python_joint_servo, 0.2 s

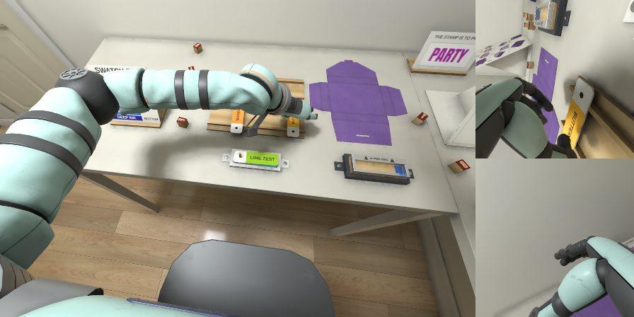R joints 87 85 -38 143 -156 93 -60, 488 -148 352, 58 70 -42, 78 -62 3, 81, tips 13 -10 103, 18 89 104, 3 90 105. L joints 83 35 -73 100 63 -50 2, 534 -84 36, 54 -7 -84, 8 100 -3, 23, tips 13 -15 91, 14 -64 92, 5 -37 62. Torso joints 166. Base. Camera 182 9 459, 44 9 -90, 13 -99 -3
right.servo_j([1.521, 1.477, -0.657, 2.501, -2.721, 1.618, -1.043])
right.gripper.move(0.081)
right.move_thumb(0.013, -0.010, 0.103)
right.move_index(0.018, 0.089, 0.104)
right.move_middle(0.003, 0.090, 0.105)
left.servo_j([1.452, 0.604, -1.271, 1.746, 1.104, -0.866, 0.026])
left.gripper.move(0.023)
left.move_thumb(0.013, -0.015, 0.091)
left.move_index(0.014, -0.064, 0.092)
left.move_middle(0.005, -0.037, 0.062)
torso.move(0.166)
base.move(0.000, 0.000, 0.000)

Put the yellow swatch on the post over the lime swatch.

left.servo_j([1.405, 0.563, -1.268, 1.718, 1.002, -0.892, 0.100])
left.move_thumb(0.013, -0.014, 0.091)
left.move_index(0.014, -0.063, 0.092)
